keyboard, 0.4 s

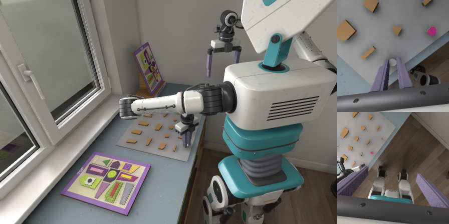R 259 439 935, 0 100 0, 98 0 20, 128. L 74 801 787, 0 100 0, 77 0 64, 19. Base. Camera 1590, -2 59 81, 100 4 0

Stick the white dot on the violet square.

L> a29 r31 e3 x4
